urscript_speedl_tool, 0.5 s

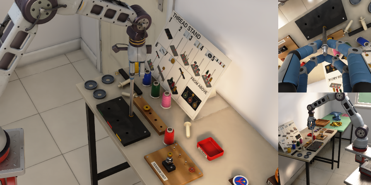R 19 1125 1368, 0 100 1, -6 -1 100, 7, tips 18 -11 146, 18 12 145, -18 5 143, -18 -5 143. Camera 1363, 2 66 75, 100 -3 0

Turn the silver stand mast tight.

speedl(in_tool([0.019, -0.032, 0.000, 0.00, -0.01, 2.23]), a=5)
rq_move(255)
set_thumb([0.000, 0.000, 0.000])
set_index([0.000, 0.000, 0.000])
set_middle([0.000, 0.000, 0.000])
set_ring([0.000, 0.000, 0.000])
